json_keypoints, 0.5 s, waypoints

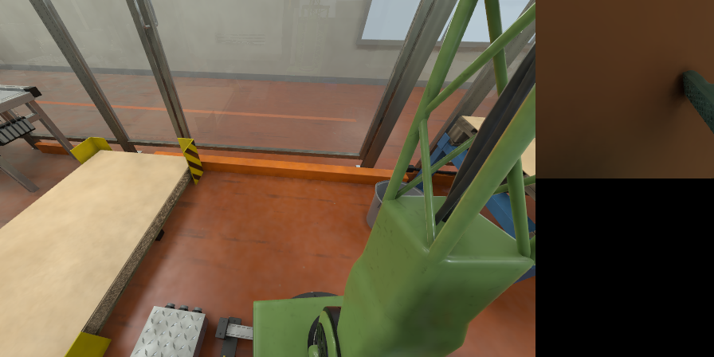R 582 44 1549, -27 35 90, -56 70 -44, 104. Base. Head -3 44. Camera 22 191 1089, 72 -4 -69, -5 -100 0
{"arm": {"points": [613.9, 2.4, 1441.0, 616.7, 0.4, 1576.0, 547.0, 87.4, 1521.8]}, "base": [0.0, 0.0, 0.000], "head": [-0.053, 0.767]}

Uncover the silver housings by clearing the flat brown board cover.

{"arm": {"points": [612.9, 2.3, 1443.3, 616.0, -0.3, 1578.4, 546.3, 87.1, 1524.7]}, "base": [1.6, 6.7, 0.061], "head": [-0.052, 0.768]}
